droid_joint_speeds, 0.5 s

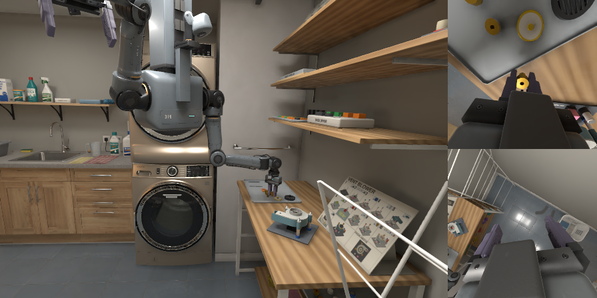R joints 153 -1 114 79 75 41 -165, 508 -500 1645, 43 0 -90, 0 -100 0, 94. L joints 0 0 52 89 10 -89 36, 267 567 958, 0 1 -100, 99 15 0, 25. Torso joints 778. Base. Camera 1054 -633 1515, -71 68 -19, 69 72 3

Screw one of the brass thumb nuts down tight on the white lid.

[0.00, 0.00, 0.00, 0.00, 0.00, 0.00, 0.00, 0.00, 0.10, 0.18, -0.94, 0.02, 0.94, -0.24, 1.44, 1.00, 0.000, 0.000, 0.000, 0.000]
